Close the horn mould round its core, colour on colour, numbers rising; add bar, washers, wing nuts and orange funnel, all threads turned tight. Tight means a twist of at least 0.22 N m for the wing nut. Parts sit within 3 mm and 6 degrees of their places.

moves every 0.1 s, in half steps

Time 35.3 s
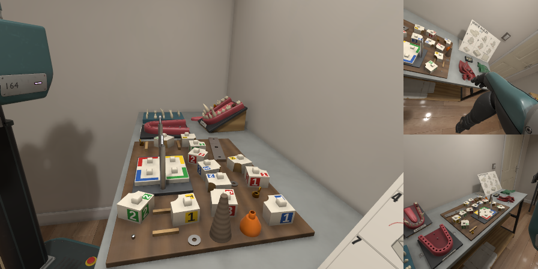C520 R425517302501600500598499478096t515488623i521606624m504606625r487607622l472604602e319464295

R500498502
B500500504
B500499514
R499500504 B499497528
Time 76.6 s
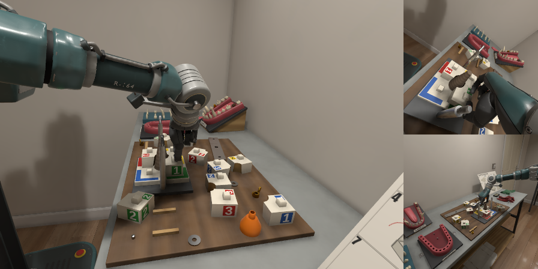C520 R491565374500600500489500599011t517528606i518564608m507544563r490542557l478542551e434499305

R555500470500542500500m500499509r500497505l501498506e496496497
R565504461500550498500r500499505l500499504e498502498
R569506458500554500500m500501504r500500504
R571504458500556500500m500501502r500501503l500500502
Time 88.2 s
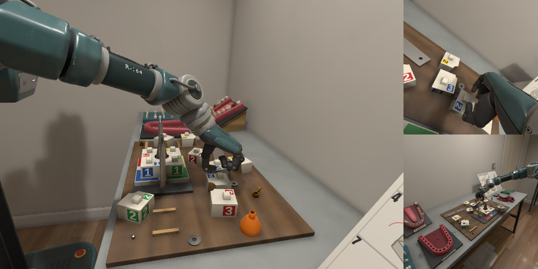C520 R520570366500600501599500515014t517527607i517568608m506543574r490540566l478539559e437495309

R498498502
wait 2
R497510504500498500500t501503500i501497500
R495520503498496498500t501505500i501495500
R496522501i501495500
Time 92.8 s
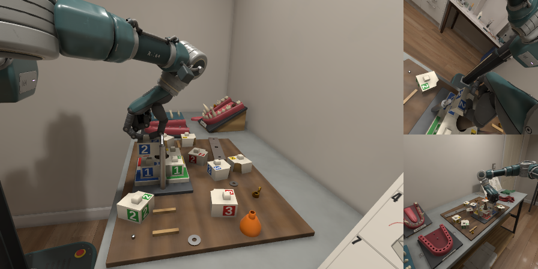C520 R471553372500600500402500480004t518533606i519559608m507545563r490543556l478542551e445493319

R498516502
hold
hold
hold
hold
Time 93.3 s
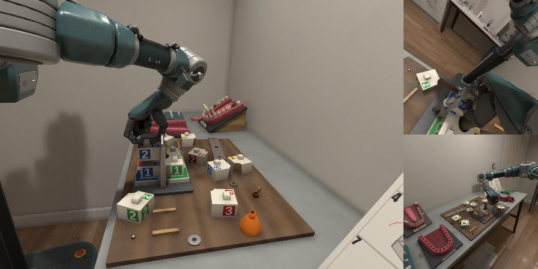C520 R471556372500600500402501480004t518533606i519559608m507545563r490543556l478542551e446494319

R499508506
R500518512
R500522510
R499518504
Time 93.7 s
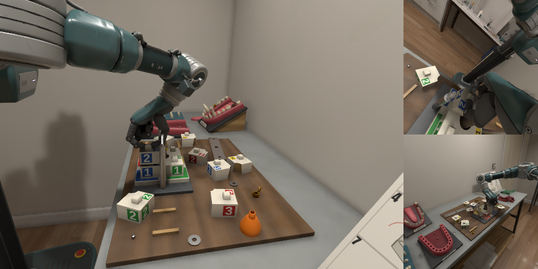C520 R472560373500600500402500480004t518533606i519559608m507545563r490543556l478542551e447496321

R496510501
R496502501
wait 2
Rt500503499i500496498
R498498502t499500500i500499500
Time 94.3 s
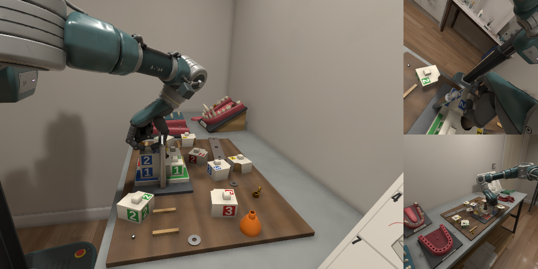C520 R471561373500600500402501480004t518533607i519559608m507545563r490543556l478542551e447496321

Rt500499500i500501500
R498494502t500498500i500502500
R498482502t500497501i500502500
R499466504500502500500t500497500i500503500e500482502
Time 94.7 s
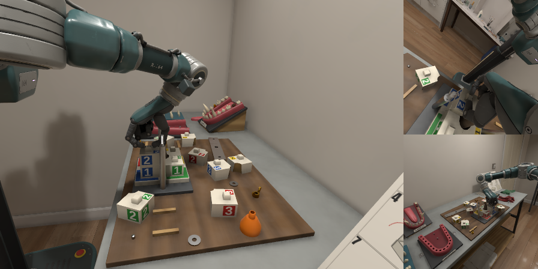C520 R472558373500600501402500480008t518530607i519562608m507545563r490543556l478542551e447496321

R512454516500508500500t499495500i499507499m500499504r500498504l500499503
R526450530500514500500t499497499m500498507
R540470544500522500500i499503500m500498507r500498507l501498506
R552498554500528500500m500500506l501499503
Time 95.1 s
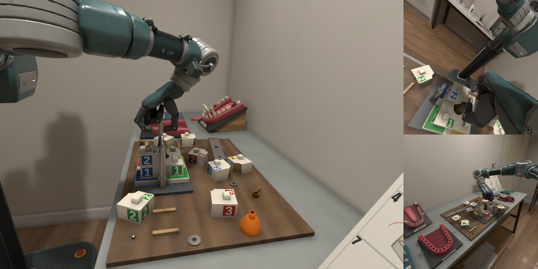C520 R477550379500600501400500490014t517526606i518568608m507543569r490541560l478540554e449492326

R559514564500530500500m500501504r500500504l500500502
R564518568500532498500m500501503r500500502l500500502e531508574
R564518568498534498500r500500502
R563520566498534498500
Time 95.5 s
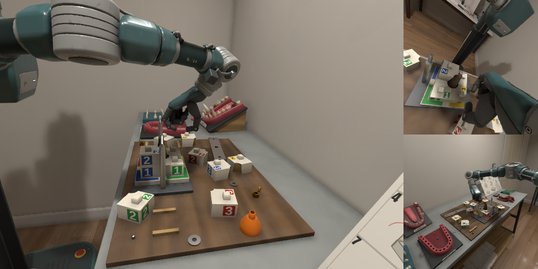C520 R493555395500600500402500518014t517526606i518567608m507544574r490541565l478539558e456494342

R557528561500532498500r500500501l500500502
R549538552500528498500
R531550535500518498500
R517558521500510498500m500500501e504534543
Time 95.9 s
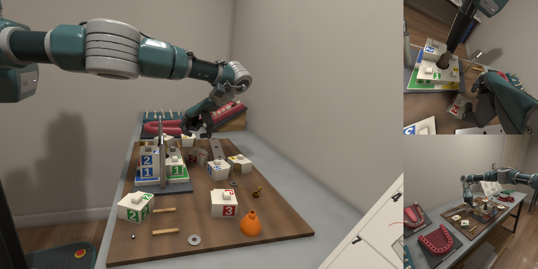C520 R503564405500600500406500535014t517526606i518567608m507544574r490541566l478539559e460502358

R505548509l501500500e502524527
R500532502
R496514499
hold
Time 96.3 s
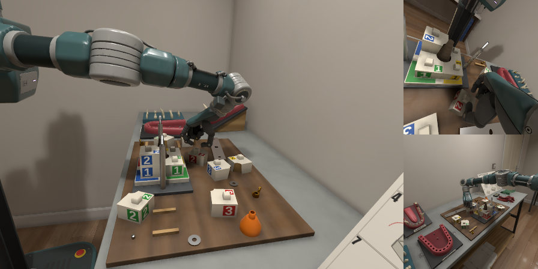C520 R503570405500600500407500536014t517526606i518567608m507544575r490541566l479539559e460505361

hold
hold
hold
R496510501500500498500t500505500i500495500
R496520501
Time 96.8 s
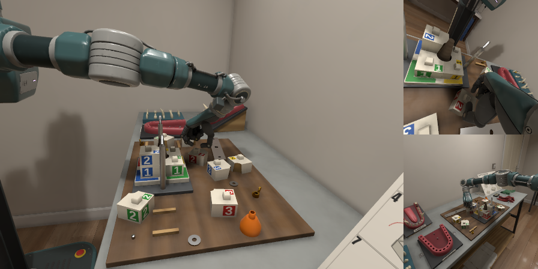C520 R503572405501600500407501536011t517529606i518565608m507544575r490541566l479539559e460505360

R496524499i500494499
R496518501i501494500
R496510501t500501500i501495500
Rt500502500i500499500
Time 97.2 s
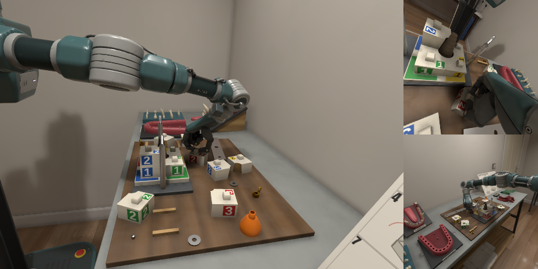C520 R503575405501600500407501536005t517531606i518559608m507544575r490541566l479539559e460508361

R496500499t500500499i500499499m500500499
Rt501503498i501496497m500500497r500500498l500500498
Rt501505497i501493496r500500497
Rm500500497l501500497
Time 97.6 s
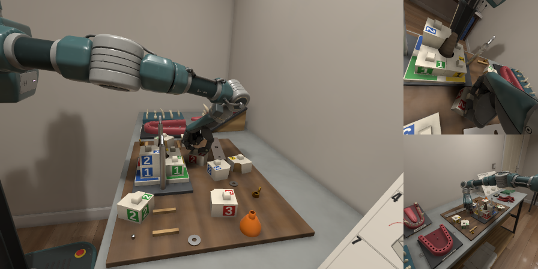C520 R503575405501600500407501536004t518532606i518560608m507544572r490541563l479539558e460508361

R496496501t500506497i501491496m500500497r500500497
R496482501m500500497r500500497l501500498
R496462499m500500497l500500498
R492430499500502500500m500500497r500500497l500500498e498462484
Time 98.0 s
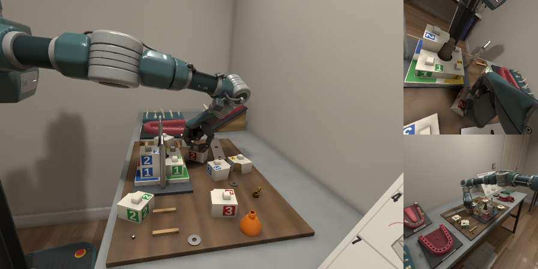C520 R503570405501600500407501536004t518533606i518559608m507544568r490540560l479540555e460506360

R486406498500508500500e495448469
R473398492500518500500m500500497r500501497l500501498e489448442
R460406484500530500500e484456421
R449426478500542500500m500500497l500501498e472464403
